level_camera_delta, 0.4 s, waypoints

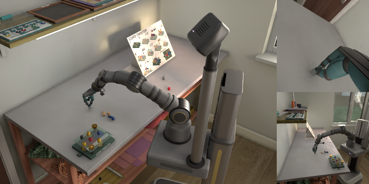R -292 1070 1428, 0 100 0, -100 0 -1, 0, tips 13 33 104, 14 45 105, 5 37 56. Base. Camera 1110, 0 57 82, 100 0 0

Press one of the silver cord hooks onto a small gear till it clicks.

R510462411500498500500t501505498i501494498m500500500 B500500500
